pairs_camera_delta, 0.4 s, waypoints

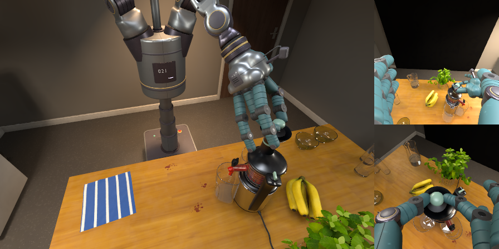R 285 -13 551, 55 83 10, -67 50 -55, 29, tips 0 -30 232, 37 125 232, 0 27 234, -37 124 232. L 408 -500 533, 23 81 -54, -97 13 -22, 202, tips 0 120 232, 37 -117 234, 0 -117 234, -37 -117 234. Camera 804, -1 -74 -67

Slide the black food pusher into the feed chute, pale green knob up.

R: position x=-1 y=+2 z=+1 rotation rx=+0.4 ry=-0.2 rz=+0.4 grip=-1 thumb thumb_x=+0 thumb_y=-1 thumb_z=+0 index index_x=+0 index_y=+0 index_z=+0 middle middle_x=+0 middle_y=+0 middle_z=+0 ring ring_x=+0 ring_y=+0 ring_z=+0 | L: position x=+1 y=+2 z=-1 rotation rx=+0.0 ry=+0.1 rz=+0.0
